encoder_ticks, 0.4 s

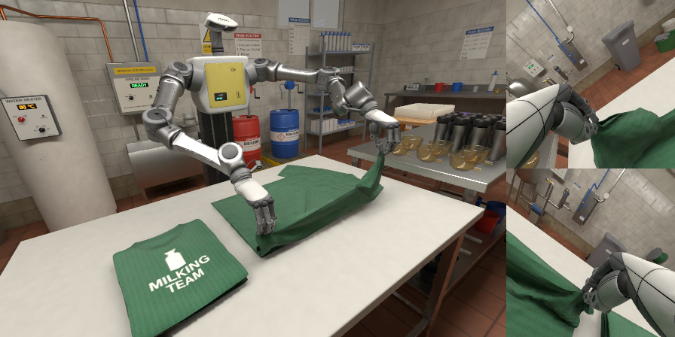R joints 53 39 -71 66 19 -37 71, 842 -244 915, 23 1 -97, 97 1 23, 0, tips 18 45 133, 25 59 135, 7 57 135, -11 53 131. L joints 68 48 -79 76 42 -46 65, 854 257 1038, 14 0 -99, -99 -1 -14, 0, tips 18 -46 133, 25 -61 135, 7 -59 136, -11 -55 131. Torso joints 846. Base. Camera 1292 -520 1308, -81 45 -37, 51 86 -7
2654,2488,1240,2801,2269,1630,2861,0,18,45,133,25,59,135,7,57,135,-11,53,131,2826,2592,1153,2913,2529,1530,2790,0,18,-46,133,25,-61,135,7,-59,136,-11,-55,131,846,0,0,2048

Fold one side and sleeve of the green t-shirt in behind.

2663,2476,1237,2772,2281,1643,2850,0,19,58,129,23,48,131,6,54,133,-11,53,131,2847,2559,1133,2839,2561,1566,2763,0,19,-59,128,23,-51,131,6,-54,133,-11,-55,131,846,0,0,2048
